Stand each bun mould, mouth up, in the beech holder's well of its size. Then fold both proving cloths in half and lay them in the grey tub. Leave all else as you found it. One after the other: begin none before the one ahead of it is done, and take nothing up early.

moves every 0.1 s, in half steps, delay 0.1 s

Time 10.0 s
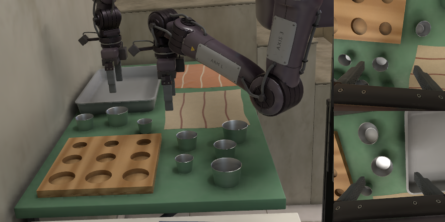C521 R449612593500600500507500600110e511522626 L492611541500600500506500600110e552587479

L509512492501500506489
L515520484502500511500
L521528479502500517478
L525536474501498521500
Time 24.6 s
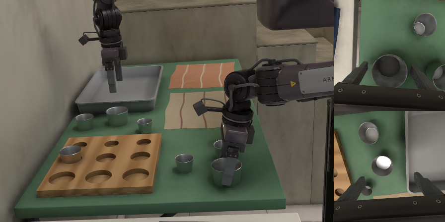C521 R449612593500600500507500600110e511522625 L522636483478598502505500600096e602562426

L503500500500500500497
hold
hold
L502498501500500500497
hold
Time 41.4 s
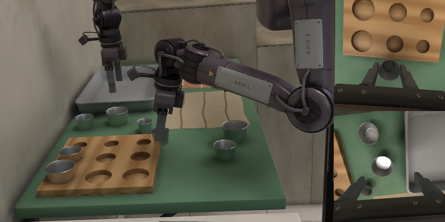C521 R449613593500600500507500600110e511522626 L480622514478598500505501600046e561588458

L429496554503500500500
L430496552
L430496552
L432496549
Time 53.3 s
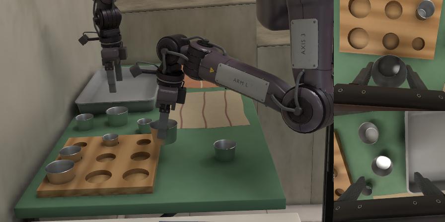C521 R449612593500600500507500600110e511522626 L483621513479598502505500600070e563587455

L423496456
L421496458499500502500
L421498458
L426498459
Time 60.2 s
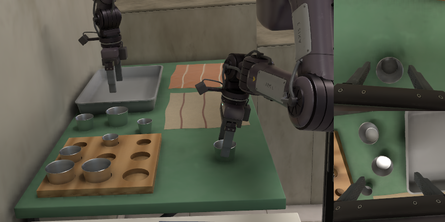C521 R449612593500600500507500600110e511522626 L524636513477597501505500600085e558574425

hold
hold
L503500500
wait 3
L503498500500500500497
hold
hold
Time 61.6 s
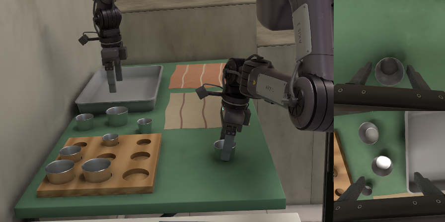C521 R449612593500600500507500600110e511522626 L524638513478597501505500600079e559574426

hold
L503500500500500500497
hold
L501498498502500501497
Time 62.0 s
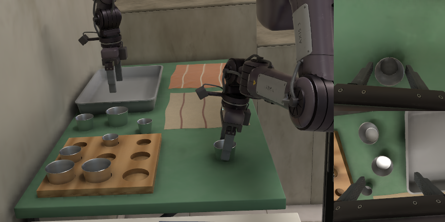C521 R449612593500600500507500600110e511522626 L524638514478598501505500600073e559575426

hold
L503500500500500500497
hold
L503498500500500500497
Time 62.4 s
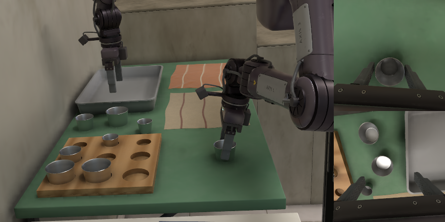C521 R449612593500600500507500600110e511522626 L524638513478597502505500600067e559574425

hold
L503500500500500500497
hold
L503500500499500502497
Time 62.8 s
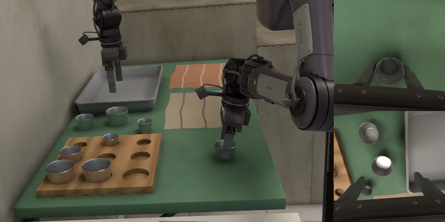C521 R449612593500600500507500600110e511522626 L524638513478598502505500600061e559574426

hold
L501498498500500500497
hold
L503498500500500500497
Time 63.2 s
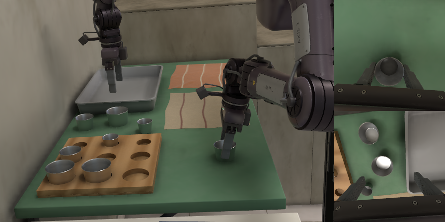C521 R449612593500600500507500600110e511522626 L524638513478597501505500600058e559574426

L503500500
L503500500502500501497
hold
L502498501500500500500
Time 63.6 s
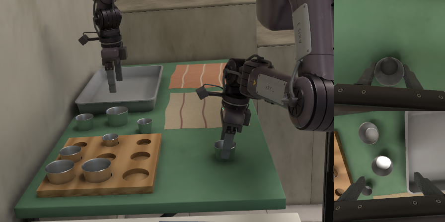C521 R449612593500600500507500600110e511522626 L524638513477597502506500600058e558574425

L502498501
hold
L504496498
L503488500
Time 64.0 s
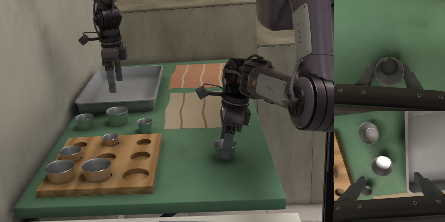C521 R449612593500600500507500600110e511522626 L524638513478597501506500600058e559574425

L503476500
L503462500
L496452499
L487442500
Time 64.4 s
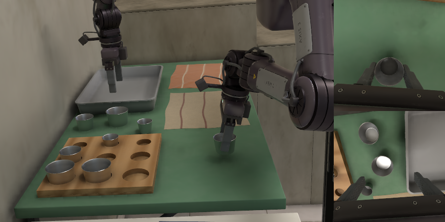C521 R449612593500600500507500600110e511522626 L524630513478597502506500600058e559574425

L468450503
L438472503
L420488502
L415496503
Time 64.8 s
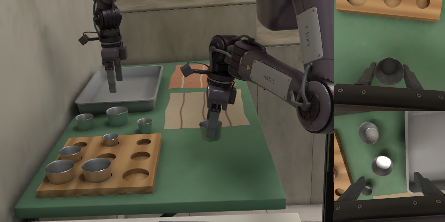C521 R449612593500600500507500600110e511522626 L514623514478597502506500600058e564578430

L412498503
L412498503
L412496503
L413496502
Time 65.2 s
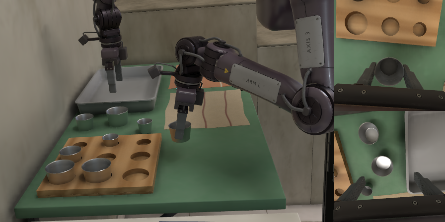C521 R449612593500600500507500600110e511522626 L494623515478598501505500600058e566585446

L413496502
L413496502
L413496502
L413498502
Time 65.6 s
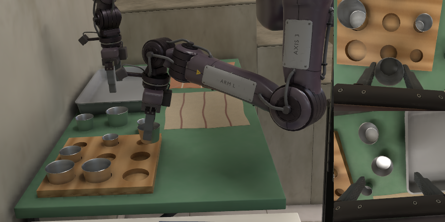C521 R449612593500600500507500600110e511522626 L471622516478598501506500600058e555588463

L418496503500500500500
L423496502
L430498500
L440504500
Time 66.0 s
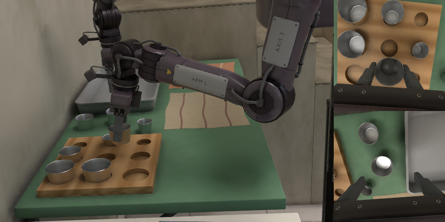C521 R449612593500600500507500600110e511522626 L454622517479598501506500600058e543585472

L454514501
L471526498
L487532498
L496530499
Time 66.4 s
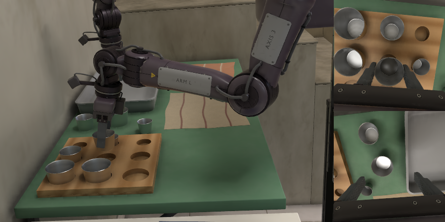C521 R449612593500600500507500600110e511522626 L446628517479598501506500600058e538584475

L501524498
L504516498
L502510497
hold
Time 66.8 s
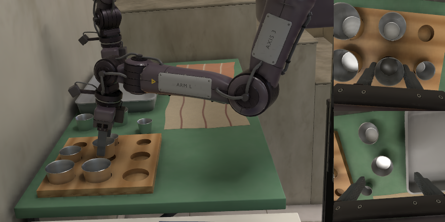C521 R449612593500600500507500600110e511522626 L446632517478598501506500600058e539584475

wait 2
L503500500
L503504500
L501508498
L501508498
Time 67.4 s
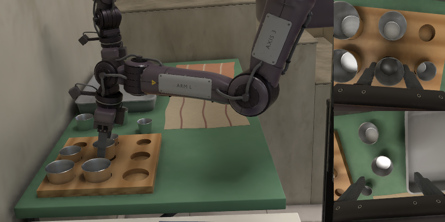C521 R449612593500600500507500600110e511522626 L446633517478598501506500600058e539584475

L502508497
L502510497
L502510497
L501508498
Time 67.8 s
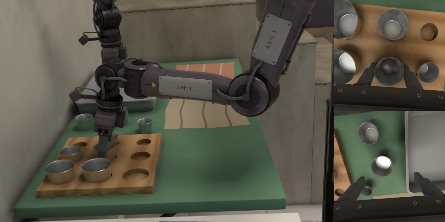C521 R449612593500600500507500600110e511522626 L446636517478598501506500600058e539584475

L501506498
L501504498
hold
hold
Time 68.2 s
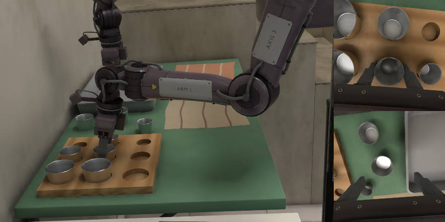C521 R449612593500600500507500600110e511522626 L446637517478598502506500600058e539584475

L502502497500500500517
hold
hold
hold
hold
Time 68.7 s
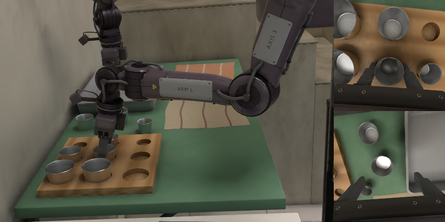C521 R449612593500600500507500600110e511522626 L446637517478598502506500600070e539584475

hold
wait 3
L501492498
R502500497500500503500e494494495 L501482498
R501502496 L501468498
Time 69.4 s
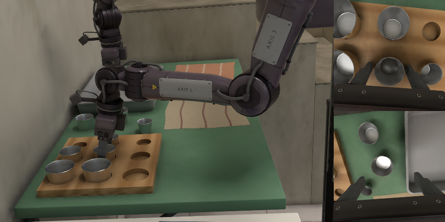C521 R449613593500600500507500600110e511522626 L446636517478598501506500600075e539584475

R502504494501500506497 L504456498
R500508493501500506500 L506446495
R500508493501500506494 L512440491
R500508490501498508500 L531450473499500502500
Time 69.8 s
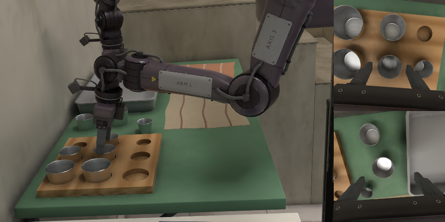C521 R448614592496600500507500600110e512522627 L446626516478598502506500600075e539584474

R498510489500498510493 L551466456499500504500
R498512489502500511500 L564482446501500506500
R498514489500500513497 L569492442501500506500
R498518489500500513500 L569498442499500504500
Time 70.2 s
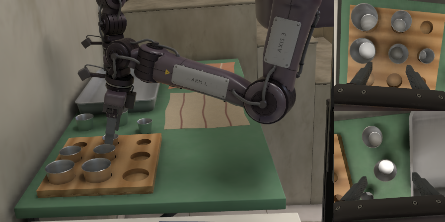C521 R447617590489599501506500600098e514524629 L458619507474597502506500600075e553587465

R496518492502500511500 L563498447499500504500
R498510493 L537498468e543502490
R501502498500500503500 Le513502512
hold
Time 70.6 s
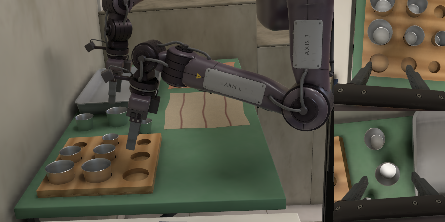C521 R447620588482598501506500600098e515526629 L468619498472596501506500600075e564588461

Le497502520
hold
Le495500524
Le491500528
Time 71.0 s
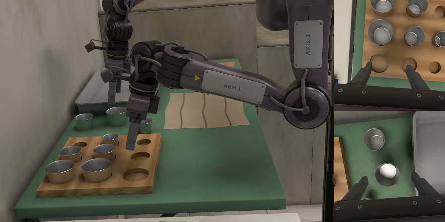C521 R447620589482598501506500600098e515526630 L468619498472596501506500600075e564588465

Le489500524
Le487500523
R501502496499500502497 L513498490
R500510493501500506500 L540498467500500503500e539500505
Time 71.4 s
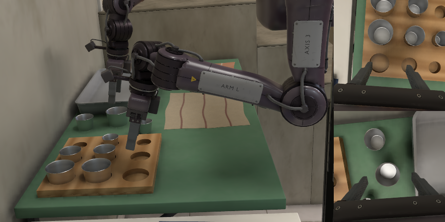C521 R447620589482598501506500600098e515526630 L468619498472596501506500600075e564588469

R500518493501498508500 L562496449501500506500
R502524494 L569496442501500506500
R504526495 L569496442501500506500
R501526496 L566498442499500504500
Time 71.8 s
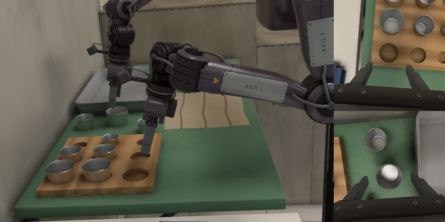C521 R446625587478598501505500600095e515529629 L481618487468595502506500600075e582586467

R500524497 L564498446499500504500
R501522498 L562498449501500506500
R501520498 L558496451
R501516498 L554496456500500503500
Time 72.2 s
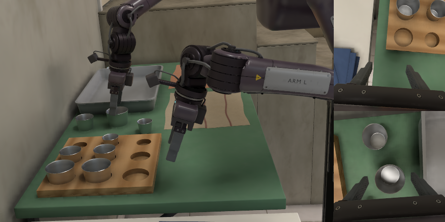C521 R446631587478598501505500600095e515531627 L495618475465594502506500600075e599579467

R503516500 L547498461499500504500
R503514500 L541498466
R501510498 L536500469500500503500e532476504
R500508500 L531500476e527478498
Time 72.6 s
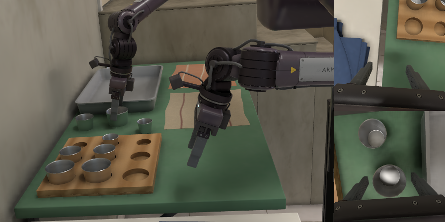C521 R446634587478598501505500600095e514533627 L505617467463593502506500600075e610572468

R501508498 L526498479e521484496
L519498485e516488499
R503502500 L514500488500500503500e512490501
L508500493e506496502
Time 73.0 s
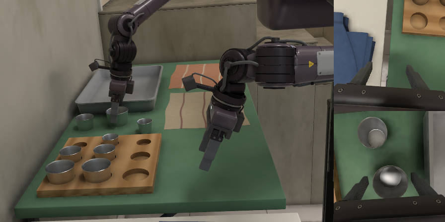C521 R446636587478598501505500600095e514534626 L509617463462592502506500600075e615568467

L504500498500500500500e497502500
Le496504499
hold
hold
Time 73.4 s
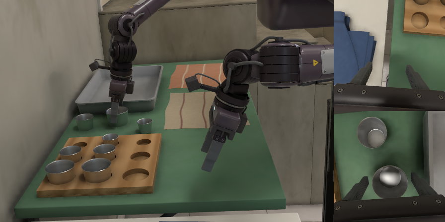C521 R446636587478598501505500600095e514534626 L510617462461592502506500600075e615568467

hold
L504500501
hold
L502500501
hold
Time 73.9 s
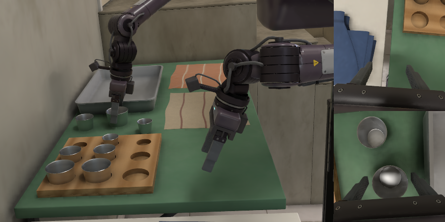C521 R446636587478598501505500600095e514534626 L510617463461592502506500600075e615568467

hold
R503500500500500500497
hold
hold
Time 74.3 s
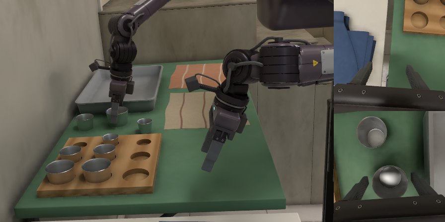C521 R446636587478598501505500600095e514534626 L510617463461592502506500600075e615568467

hold
hold
R500498500500500500497
hold
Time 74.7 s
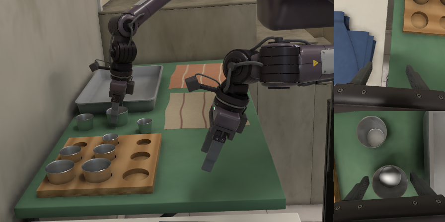C521 R446636587478598501505500600089e514534626 L510617463461592502506500600075e615568467

R501498498500500500497
hold
R503498500500500500497
hold
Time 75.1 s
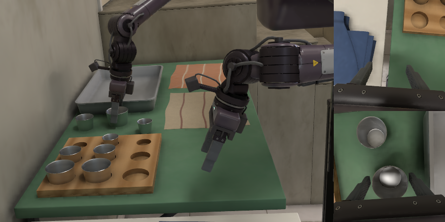C521 R446636587478598501505500600083e514534626 L510617463461592502506500600075e615568467

R503498500502500501497
hold
R501498498500500500497
hold
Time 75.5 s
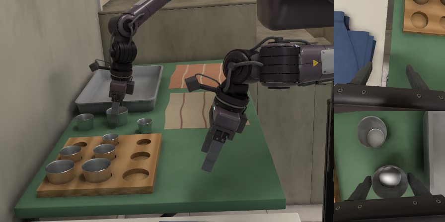C521 R446636587478598502505500600077e514534626 L510617463461592502506500600075e615568467

R503498500500500500497
hold
R502498501500500500497
hold
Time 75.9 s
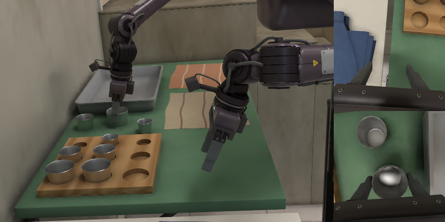C521 R446636587478598501505500600071e514534626 L510617463461592502506500600075e615568467

R501498498500500500497
hold
R501498498500500500497
hold
R503498500500500500497
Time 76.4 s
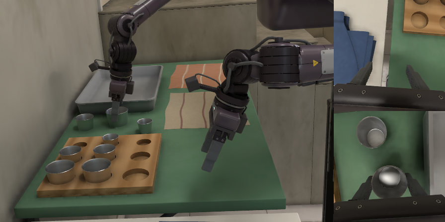C521 R446636587479598501505500600069e514534626 L510617463461592502506500600075e615568467

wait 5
R502498501
hold
hold
hold
R501490498
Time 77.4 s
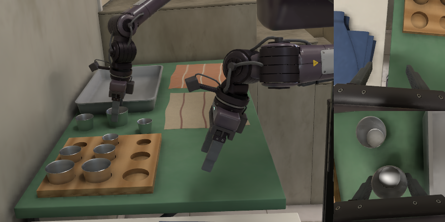C521 R446636587479598501505500600069e514534626 L510617463461592502506500600075e615568467

R501480498e498484503
R501468498
R502456497
R503444490
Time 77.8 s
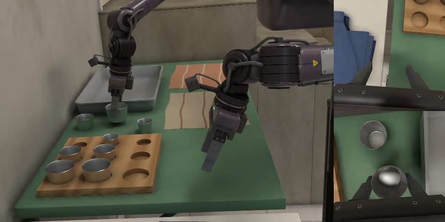C521 R446630587478598501505500600069e514530628 L510617463461592502506500600075e615568467

R507442478
R513460450500496500500
R518480423500490500500
R519494412500488500500e474500465
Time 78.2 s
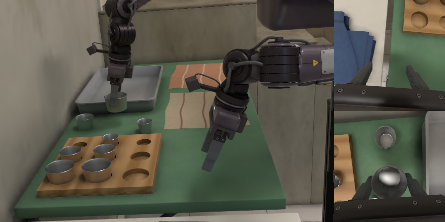C521 R449621577478598500502500600069e512528626 L510617463461592502506500600075e615568467

R521498410500490500500
R522496411500490500500
R522498411500488500500 L503500500
R521498413500490500500
